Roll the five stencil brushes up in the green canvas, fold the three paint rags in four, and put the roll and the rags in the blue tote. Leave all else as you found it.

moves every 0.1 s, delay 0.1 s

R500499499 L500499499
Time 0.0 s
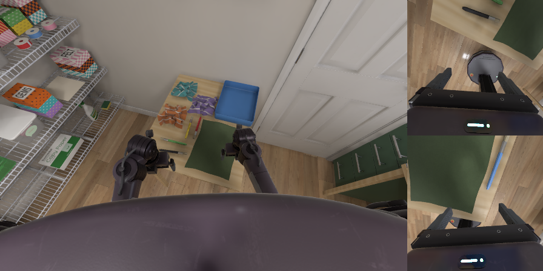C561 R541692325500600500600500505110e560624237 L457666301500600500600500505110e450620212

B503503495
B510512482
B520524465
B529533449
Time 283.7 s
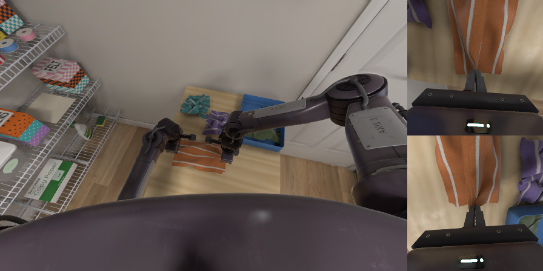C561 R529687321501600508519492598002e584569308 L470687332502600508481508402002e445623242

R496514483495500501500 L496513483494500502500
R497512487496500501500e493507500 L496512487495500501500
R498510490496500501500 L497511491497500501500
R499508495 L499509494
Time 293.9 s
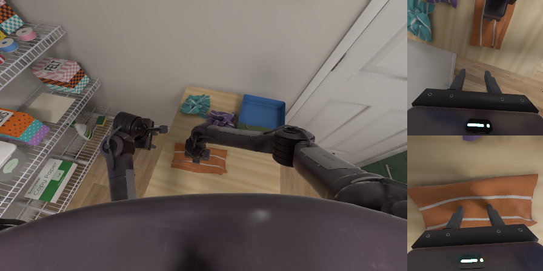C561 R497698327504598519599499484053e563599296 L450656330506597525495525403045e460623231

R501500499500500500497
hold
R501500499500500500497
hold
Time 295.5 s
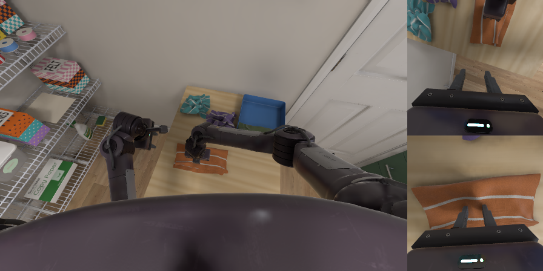C561 R497698327504598518599499484030e563599296 L450656330506597525495525403045e460623231

R500500499500500500497
hold
R501500499500500500497
hold
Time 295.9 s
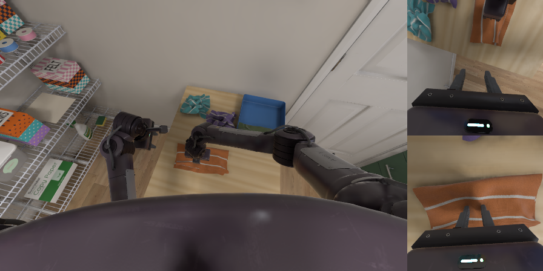C561 R497698327504598519599499484024e563599296 L450656330506597525495525403045e460623231

R501500499500500500497
hold
R501500499500500500497
hold
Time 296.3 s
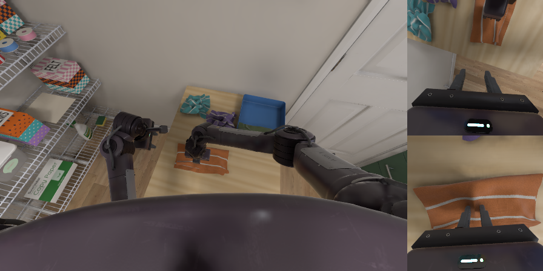C561 R497698327504598519599499484019e563599296 L450656330506597525495525403045e460623231

R501500499500500500497
hold
R500500499500500500497
hold
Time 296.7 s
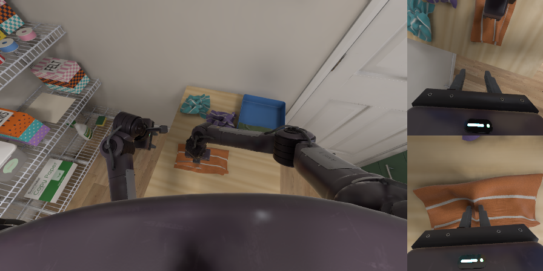C561 R498698327504598519599499484013e563599296 L450656330506597525495525403045e460623231

R500500499500500499497
hold
R501500499500500500497
hold
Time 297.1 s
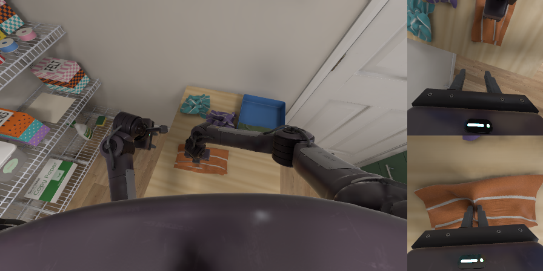C561 R497698327505598519599498484005e562599296 L450656330506597525495525403045e460623231

R501500500500500500497
hold
hold
hold
hold
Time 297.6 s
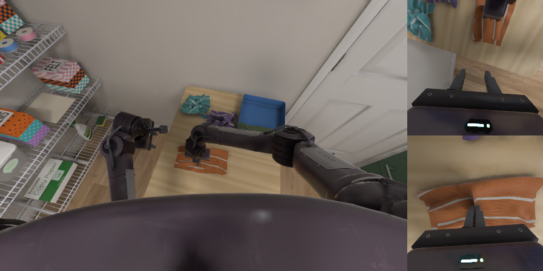C561 R497697327504598518599499484002e562599296 L450656330506597525495525403045e460623231

R501500499501500500507
hold
hold
hold
hold
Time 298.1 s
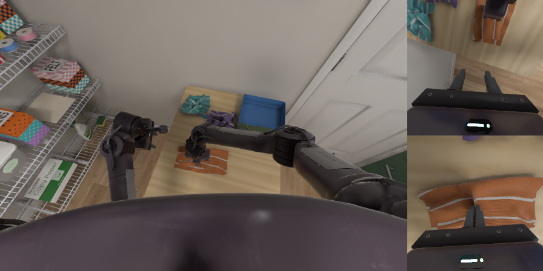C561 R497697327504598519599499484003e563599296 L450656330506597525495525403045e460623231

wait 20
R500500500500500500505
hold
R501501499
hold
hold
hold
R501502500
hold
hold
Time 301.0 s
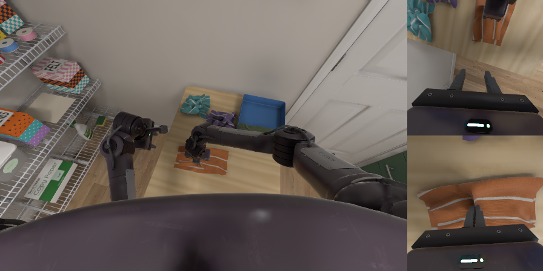C561 R497698327504598519599499484003e563599296 L450656330506597525495525403045e460623231

hold
R501501500500500500540
R501501499500500500540
R501502499500500500540
R501501500500500500540
R500501499500500500540
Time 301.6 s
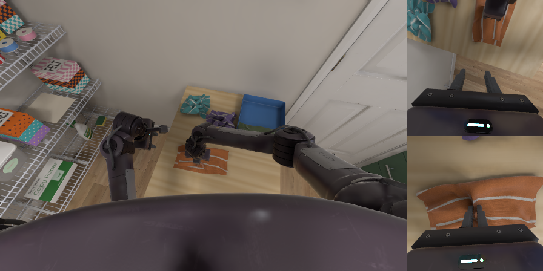C561 R498698327504598518599499484030e563599296 L450656330506597525495525403045e460623231

R500501499500500500540
R499501499500500500540
R500501499500500500529
hold
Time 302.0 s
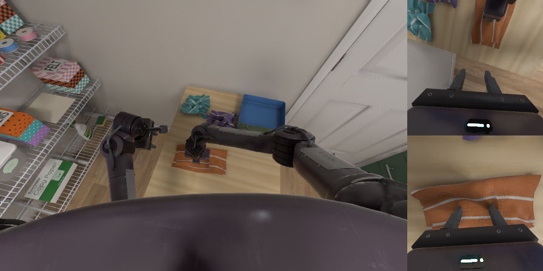C561 R497698327504598518599499484084e563599296 L450656330506597525495525403045e460623231

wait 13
R501502499
hold
hold
R501503499
hold
hold
hold
R502503499500500500497
hold
hold
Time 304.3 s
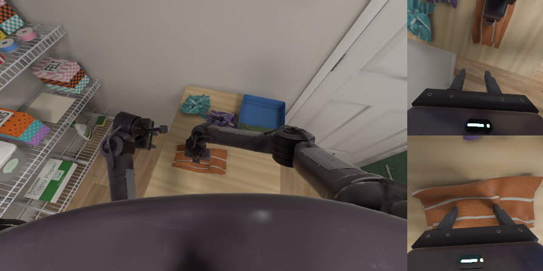C561 R497698327504598518599499484084e563599296 L450656330506597525495525403045e460623231

hold
R501503499500500499497
hold
R501503499500500500497
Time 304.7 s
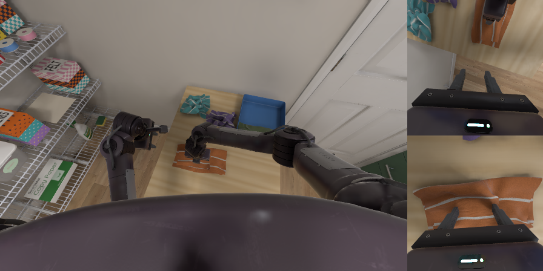C561 R497698327504598518599499484078e562599296 L450656330506597525495525403045e460623231

hold
R502503499500500500497
hold
R502503499500500499497
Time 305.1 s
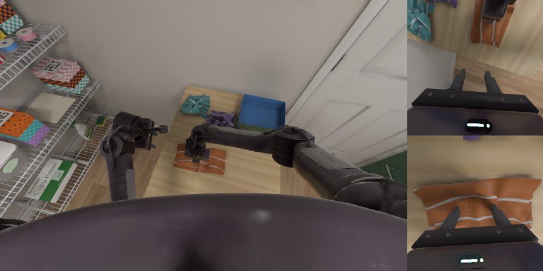C561 R497698327504598518599499484073e563599296 L450656330506597525495525403045e460623231

hold
R502503499501500500497
hold
R502503499500500500497
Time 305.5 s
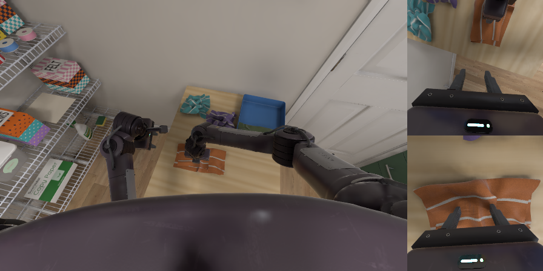C561 R497698327504598519599499484068e563599296 L450656330506597525495525403045e460623231

hold
R501503499500500500497
hold
R501503499500500500497
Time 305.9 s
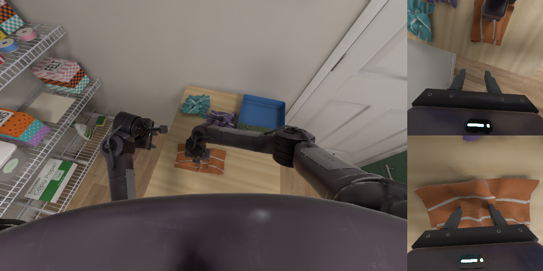C561 R497698327504598519599499484063e563599296 L450656330506597525495525403045e460623231

hold
R501503499500500500497
hold
R501503499500500500497
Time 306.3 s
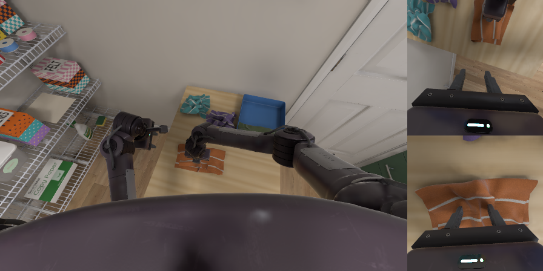C561 R497698327504598519599499484058e562599296 L450656330506597525495525403045e460623231

hold
R501503498500500500497
hold
R501503499500500500497
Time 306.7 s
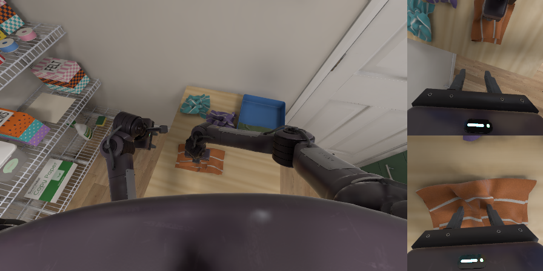C561 R497698327504598519599499484053e562599296 L450656330506597525495525403045e460623231

hold
R502503498500500500497
hold
R501503499500500500497
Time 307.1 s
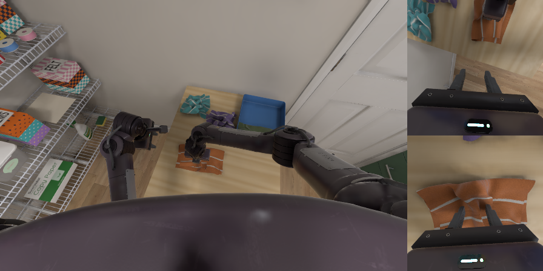C561 R497698327504598519599499484048e563599296 L450656330506597525495525403045e460623231

hold
hold
R501503499500500500497
hold
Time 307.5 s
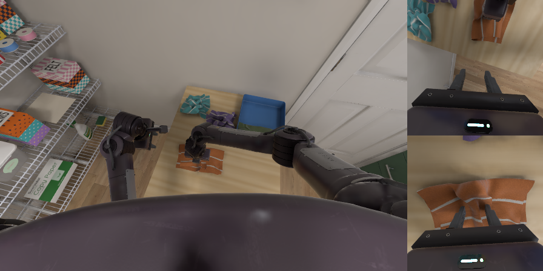C561 R497698327504598519599499484043e562599296 L450656330506597525495525403045e460623231

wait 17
R501503499500500500497
hold
hold
hold
hold
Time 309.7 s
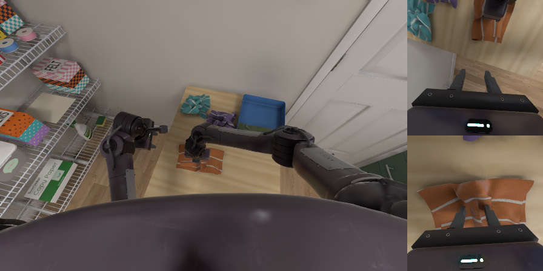C561 R497698327504598519599499484041e562599296 L450656330506597525495525403045e460623231

R501503498500500500497
hold
R501503499500500500497
hold
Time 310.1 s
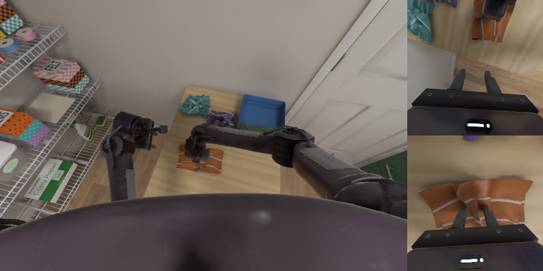C561 R497698327504598519599499484036e562599296 L450656330506597525495525403045e460623231

R501503498500500500497
hold
R501503499500500500497
hold
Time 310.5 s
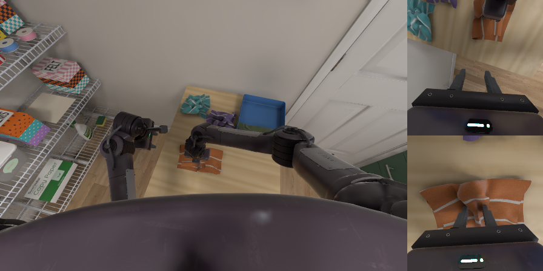C561 R497698327505598519599498484031e562599296 L450656330506597525495525403045e460623231

R501503498500500500497
hold
R501503499500500500497
hold
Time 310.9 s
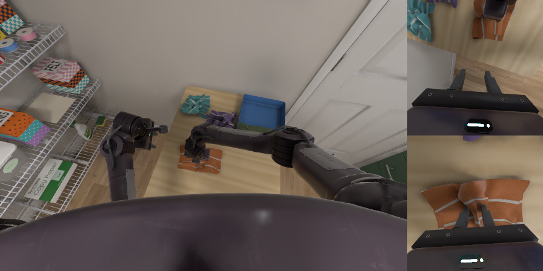C561 R497698327505598519599498484026e562599296 L450656330506597525495525403045e460623231

R501503499500500501497
hold
R501503498500500500497
hold
